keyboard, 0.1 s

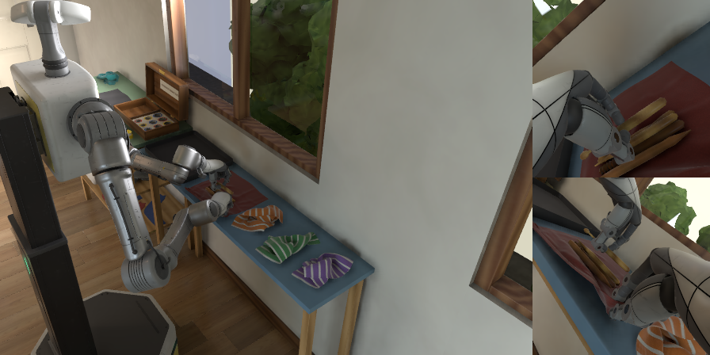R -133 1111 1411, 14 91 40, 30 -42 86, 0, tips 17 44 135, 26 54 136, 7 52 136, -11 47 60. L -149 1091 1552, 13 98 12, -75 17 -64, 1, tips 18 -39 123, 19 -64 123, 7 -48 69, -11 -46 62. Base. Camera 1137, 1 56 83, 100 -3 0

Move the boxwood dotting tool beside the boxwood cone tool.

L> a2 f1 s1 i1 x1
